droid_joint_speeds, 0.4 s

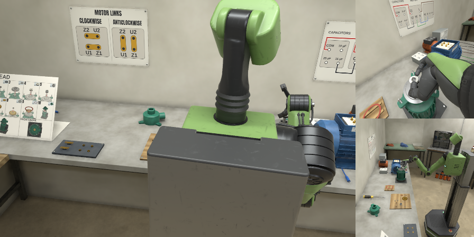R joints 34 9 107 -87 67, 662 -212 209, 55 42 -72, 60 -80 0, 10, tips 17 29 106, 18 64 108, 6 45 65, -10 42 57. Torso joints 687. Base. Camera -527 -5 767, 87 17 -46, 20 -98 2

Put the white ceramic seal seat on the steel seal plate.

[0.00, -0.01, -0.05, -0.01, -0.09, 0.94, 0.000, 0.000, 0.000, 0.000, 0.000, 0.000, 0.000, 0.000, 0.000, 0.000, 0.000, 0.000, 0.000, 0.000, 0.000, 0.000]
